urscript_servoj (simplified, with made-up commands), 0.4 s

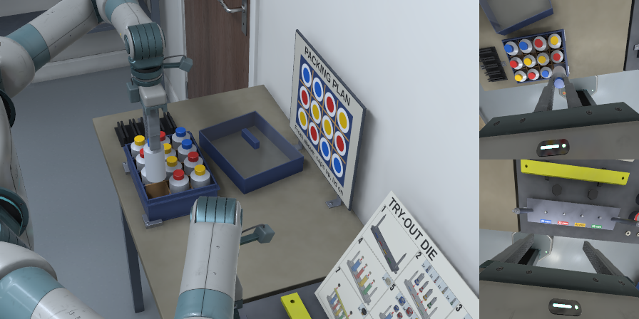R joints 113 66 -107 136 99 -86 69, 417 -315 216, 0 0 -100, 0 -100 0, 128. L joints 90 50 -76 137 -80 99 -90, 419 220 229, 0 0 -100, 4 -100 0, 25. Torso joints 768. Base. Camera 210 -1056 1228, 24 73 -64, 95 -30 1
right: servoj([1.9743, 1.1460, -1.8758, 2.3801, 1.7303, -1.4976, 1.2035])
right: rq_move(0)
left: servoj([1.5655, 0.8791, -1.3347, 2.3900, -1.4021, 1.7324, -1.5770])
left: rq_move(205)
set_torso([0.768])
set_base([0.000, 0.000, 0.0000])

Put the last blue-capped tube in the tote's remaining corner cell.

left: servoj([1.4456, 0.8898, -1.3919, 2.4128, -1.5686, 1.6838, -1.5788])
left: rq_move(213)
set_base([0.000, 0.000, -0.0001])
